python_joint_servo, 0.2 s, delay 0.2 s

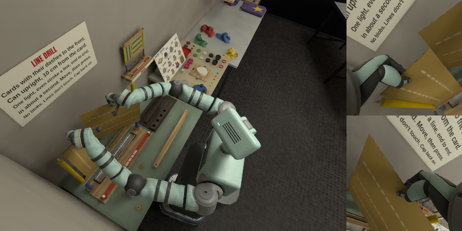R joints 94 27 -59 65 81 -113 108, 627 -68 595, 17 -7 -98, 91 -36 19, 0, tips 16 35 104, 18 45 106, 4 42 104. L joints 79 25 -11 54 64 -105 42, 670 186 598, 8 -1 -100, -99 15 -8, 0, tips 12 -32 104, 18 -41 105, 2 -42 105. Torso joints 449. Base. Camera 191 441 1481, 9 -54 -84, -94 -32 10
right.servo_j([1.642, 0.473, -1.035, 1.133, 1.407, -1.974, 1.887])
right.gripper.move(0.000)
right.move_thumb(0.016, 0.035, 0.104)
right.move_index(0.018, 0.045, 0.106)
right.move_middle(0.004, 0.042, 0.104)
left.servo_j([1.381, 0.438, -0.196, 0.942, 1.116, -1.830, 0.730])
left.gripper.move(0.000)
left.move_thumb(0.012, -0.032, 0.104)
left.move_index(0.018, -0.041, 0.105)
left.move_middle(0.002, -0.042, 0.105)
torso.move(0.449)
base.move(0.000, 0.000, 0.000)

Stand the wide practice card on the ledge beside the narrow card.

right.servo_j([1.636, 0.477, -1.037, 1.142, 1.409, -1.976, 1.890])
right.move_thumb(0.014, 0.063, 0.088)
right.move_index(0.015, 0.020, 0.093)
right.move_middle(0.004, 0.036, 0.102)
left.servo_j([1.396, 0.408, -0.245, 0.979, 1.049, -1.847, 0.795])
left.move_thumb(0.017, -0.064, 0.086)
left.move_index(0.015, -0.016, 0.091)
left.move_middle(0.004, -0.038, 0.103)
